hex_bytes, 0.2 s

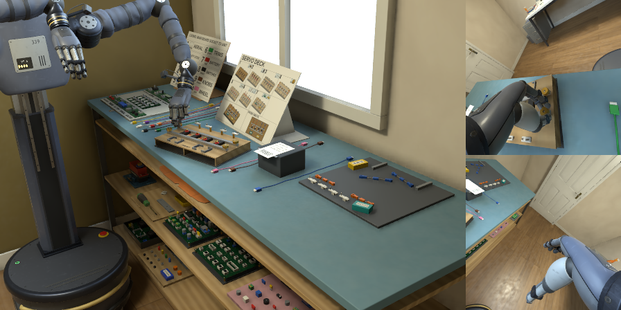R -506 376 1588, 0 100 0, 52 0 -85, 96, tips 15 -12 123, 21 106 124, 4 106 125, -13 107 122, -28 104 102. L -248 679 1915, 0 100 1, 34 -1 94, 11, tips 15 -33 124, 24 -56 126, 6 -61 125, -10 -43 56, -22 -42 50. Base. Camera 1544, -2 40 92, 100 5 0

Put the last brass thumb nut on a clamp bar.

8008008008008008000008008008008008008008008008008008008008008008007E47F98028047FE8C8FF88077CF7F47FF8147F58048197F4800800800800800800800800800
